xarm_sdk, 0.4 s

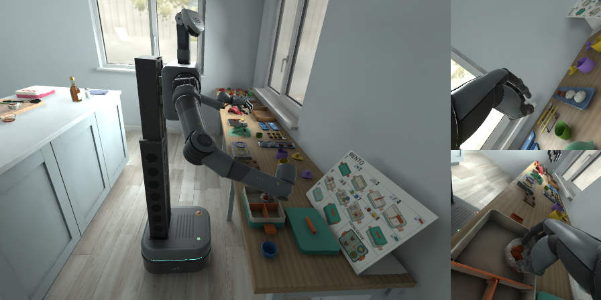R 459 -363 44, 0 1 -100, 18 98 1, 22, tips 16 19 124, 26 73 125, 6 44 75, -13 40 67. L 488 381 205, 67 -1 -74, -67 43 -61, 13, tips 17 -32 124, 25 -62 124, 6 -62 124, -13 -40 66. Base. Camera 125 -1113 669, 13 88 -46, 99 -10 8
right.set_servo_cartesian([458.8, -363.1, 43.9, 179.2, -0.3, 169.7])
right.set_gripper_position(198)
right.move_thumb(16.4, 19.3, 123.5)
right.move_index(25.9, 72.6, 124.8)
right.move_middle(5.6, 43.8, 75.1)
right.move_ring(-13.1, 40.1, 67.2)
left.set_servo_cartesian([487.8, 381.5, 204.9, -140.5, 16.5, -109.5])
left.set_gripper_position(117)
left.move_thumb(17.2, -32.0, 123.8)
left.move_index(24.8, -61.6, 124.3)
left.move_middle(5.6, -62.0, 124.1)
left.move_ring(-13.1, -39.8, 66.3)
base.move(0.0, 0.0, 0.0)

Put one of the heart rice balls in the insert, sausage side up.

right.set_servo_cartesian([457.0, -362.8, 51.7, 179.3, -0.4, 169.7])
right.set_gripper_position(199)
right.move_thumb(16.8, 19.9, 123.5)
right.move_index(25.8, 73.4, 125.0)
right.move_middle(5.6, 43.7, 74.4)
right.move_ring(-13.1, 40.2, 67.5)
left.set_servo_cartesian([488.2, 381.2, 205.0, -140.5, 16.5, -109.5])
left.set_gripper_position(116)
left.move_thumb(16.4, -32.2, 123.9)
left.move_index(25.3, -61.6, 124.3)
left.move_middle(5.6, -62.0, 124.0)
left.move_ring(-13.3, -40.5, 65.7)
